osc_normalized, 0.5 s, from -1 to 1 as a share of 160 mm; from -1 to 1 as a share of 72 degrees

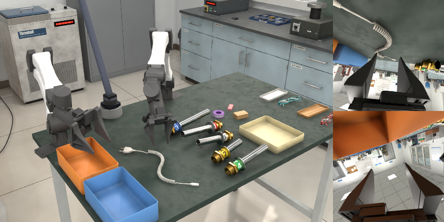R 356 -307 125, 96 18 -23, -16 98 9, 75. L 409 -77 59, 58 -31 -76, 45 89 -2, 52. Camera 1238 -865 772, -63 63 -45, 71 71 -1

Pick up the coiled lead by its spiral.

[0.000, 0.000, 0.000, 0.000, 0.000, 0.000, -1.00, 0.165, -0.111, -0.125, -0.028, -0.034, -0.033, -0.26]
